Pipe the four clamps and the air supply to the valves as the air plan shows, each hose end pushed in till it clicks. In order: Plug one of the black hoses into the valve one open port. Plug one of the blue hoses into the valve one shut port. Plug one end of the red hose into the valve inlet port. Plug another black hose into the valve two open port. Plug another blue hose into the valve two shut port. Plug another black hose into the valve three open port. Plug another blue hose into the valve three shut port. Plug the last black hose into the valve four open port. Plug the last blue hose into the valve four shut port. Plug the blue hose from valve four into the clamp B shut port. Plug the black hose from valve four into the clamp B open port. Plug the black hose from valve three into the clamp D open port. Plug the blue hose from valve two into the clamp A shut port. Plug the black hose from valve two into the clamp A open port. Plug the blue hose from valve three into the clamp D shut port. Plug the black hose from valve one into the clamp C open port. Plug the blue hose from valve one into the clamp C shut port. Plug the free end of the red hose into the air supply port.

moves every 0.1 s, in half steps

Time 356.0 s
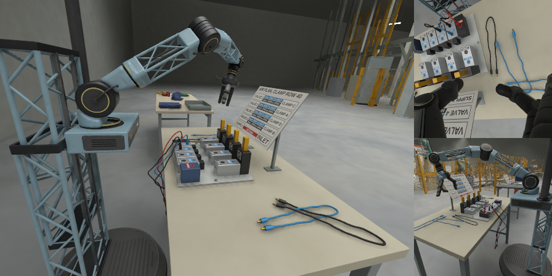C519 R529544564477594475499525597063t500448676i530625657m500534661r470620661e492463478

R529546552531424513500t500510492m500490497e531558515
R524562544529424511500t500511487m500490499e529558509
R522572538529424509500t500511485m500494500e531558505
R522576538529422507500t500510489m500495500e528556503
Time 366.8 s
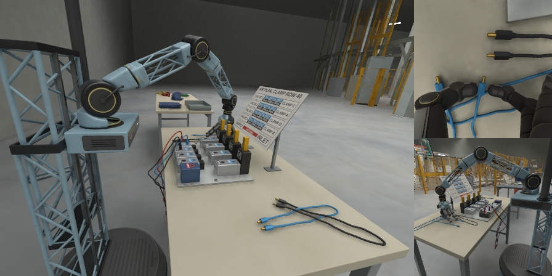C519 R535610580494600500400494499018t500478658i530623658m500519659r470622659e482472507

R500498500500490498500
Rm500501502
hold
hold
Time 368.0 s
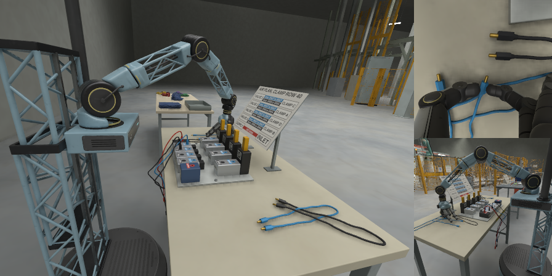C519 R535610580495600500400495492009t500483658i530623658m500515660r470621660e481472507

Rt500502498i500501499m500495498
Rt500503498i500499500m500495497r500502498
Ri500499501r500501499
Ri500499500m500496498r500501499
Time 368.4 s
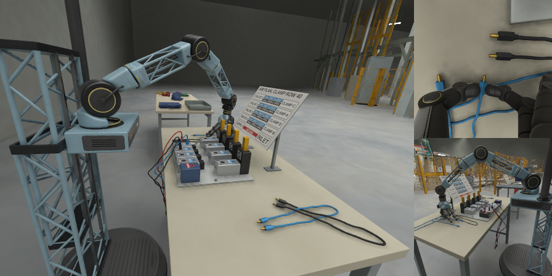C519 R535610580495600500400495493007t500483657i530620661m500513659r470619662e481472507

Rt500503499i500501499m500495498r500501499
Rt500504498i500499500m500494497r500501499
Ri500495504m500493497r500501499
Rt500505498m500492497
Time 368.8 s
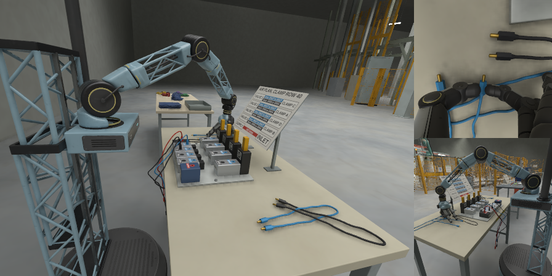C519 R535610580495600500400495493006t500484657i530618663m500513659r470617664e481472507

R500496500i500496503m500492496r500502498
R500490500t500506497i500496503m500491495r500502498
R500476500500502498500m500490495r500502498
R500458502500506496500t500507497i500497502m500489494
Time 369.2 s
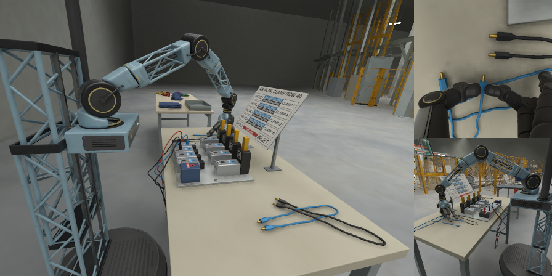C519 R535608580496600500400496493006t500484657i530614665m500513660r470614666e481470506

R501436506501512494500m500488494r500504497
R501420508501520492500t500508496i500498501m500487493r500504497
R503398510503526488500
R503384512505532484500t500509495i500498501m500486492r500501499
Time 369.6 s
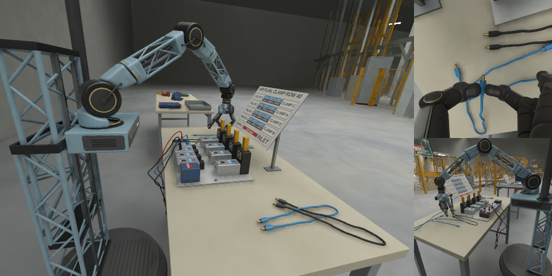C519 R536591582502600502400502507005t500484658i530611667m500513660r470616665e473459505

R501376514506536481500e428424499
R503374516506540481500t500510495i500498501m500484491e424430499
R503374516509540483500e427438495
R503372516511538483500t500510494i500498501m500483489r500502498
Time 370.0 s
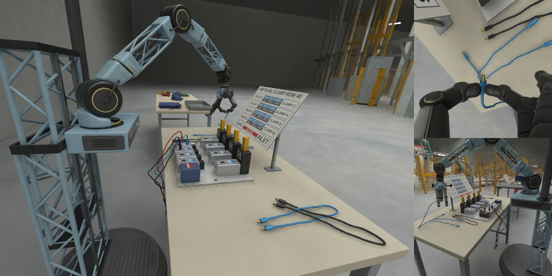C519 R537564585517598505408514536005t500485658i530609668m500513660r470613667e458444504

R503372516513538483500
R503372516513538483500t500511493i500498501m500481488r500502498
R508376517514538483500
R512378519516538482500t500512493i500498502m500480487r500504497
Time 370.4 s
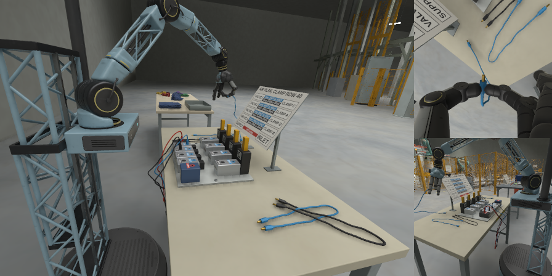C519 R538533589532594509427519565005t500485658i530607669m500513660r470609670e445433501

R522384524516536482500
R535390531519536484500t500513492i500498502m500479486
R550400538521536484500
R562408541521534484500i500498501m500477485r500503498e495520535
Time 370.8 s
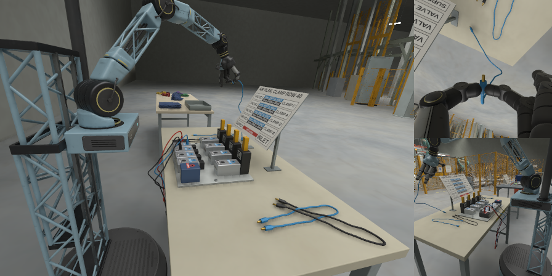C519 R545512595544589511446516583005t500485658i530605671m500513660r470610669e439432502

R570414542523532484500t500514491i500498501m500477484
R572420546523530484500
R566432538521526486500t500515490i500498501m500475483r500501499
R553446531517522488500
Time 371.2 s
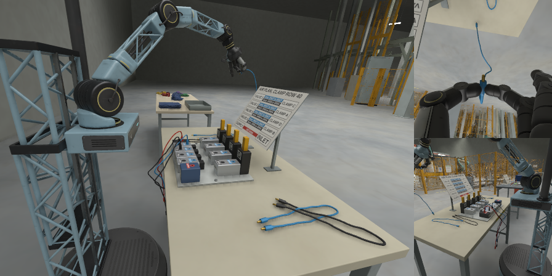C519 R561493605556582514470505595005t500485658i530603672m500513660r470612668e443439511

R538462521513514491500t500516490i500497501m500474482r500499500
R527476514509508493500t500516489m500474481r500497502
R514488505506504495500i500498501m500473481r500494503
R504496502t500517489m500472480r500494504
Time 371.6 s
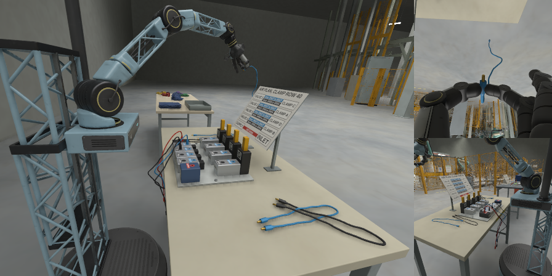C519 R566488608559579515476500597005t500485658i530600673m500513660r470607670e446444514

R498498500500500498500t500517488i500498501r500494503
Rt500518488i500498501m500471479r500494503
R500500500
Rt500518487i500498501m500470477r500495502
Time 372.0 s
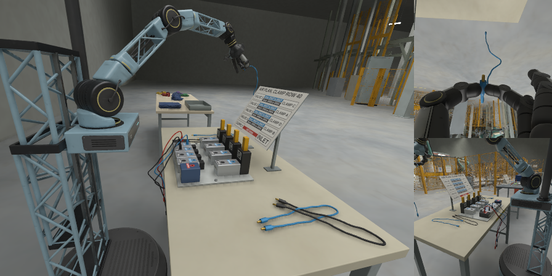C519 R566488608560579514476500597005t500485658i530599674m500513660r470601673e446444514

Rt500519487i500498501r500495502 B495500500
B483500502
Ri500497501m500469476r500497502 B467500505
B455499510
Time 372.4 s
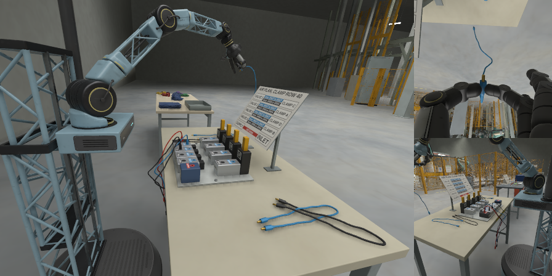C519 R557488606560579514476500597004t500485658i530596675m500513660r470596676e439444512

B449499511
B449499508
B456499506
B469499505
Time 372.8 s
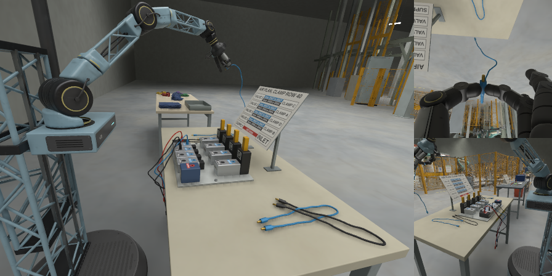C519 R534488606560579516474500597004t500485658i530595676m500513660r470595676e417444510

B485499502
hold
hold
hold
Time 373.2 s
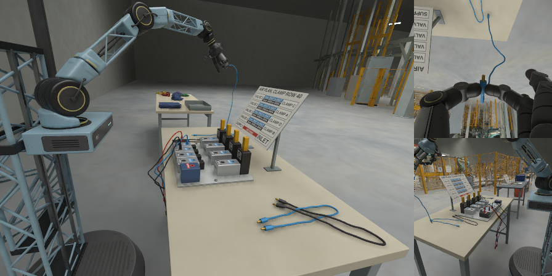C519 R530488606559579516474500596004t500485658i530595676m500513660r470595676e412444509

hold
hold
hold
hold
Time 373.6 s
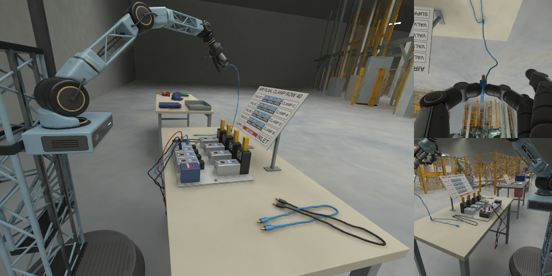C519 R530488606559579516474500596004t500485658i530595676m500513660r470595676e413444509

hold
hold
B500500500
hold
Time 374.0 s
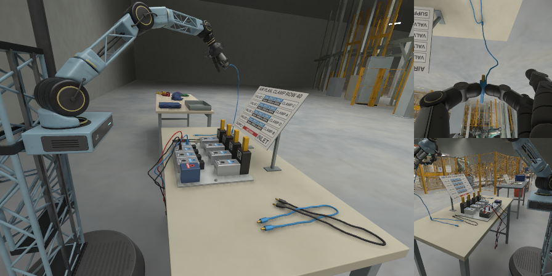C519 R531488606559579516474500596004t500485658i530595676m500513660r470595676e413444509

hold
R492506497
R484516493500500502500
R467528486498500504500
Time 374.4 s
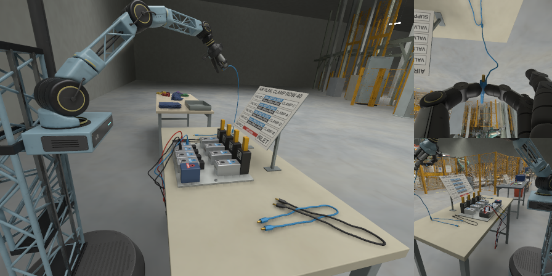C519 R528491605559579516474500596004t500485658i530595676m500513660r470595676e411442508

R453544481498500506500
R434558476498500506500
R422572469499502508500
R414580465497502510500
